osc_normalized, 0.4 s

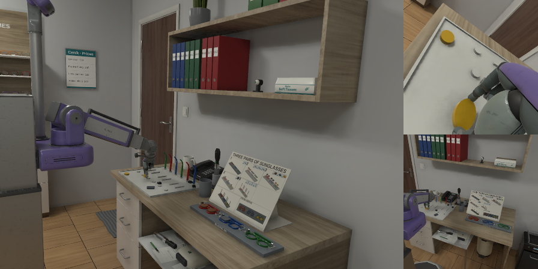R 561 230 49, 0 0 -100, 30 96 0, 20, tips 15 19 122, 15 76 123, 7 32 71, -8 28 65, -17 31 56. Base. Camera -260 -1534 618, 57 81 -15, 82 -57 4

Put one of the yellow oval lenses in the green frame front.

[-0.002, -0.605, 0.047, 0.011, 0.003, 0.058, 0.88, 0.000, 0.000, 0.000, 0.000, 0.000, 0.000, 0.000, 0.000, 0.000, 0.000, 0.000, 0.000, 0.000, 0.000, 0.000, 0.000, 0.000, 0.000]
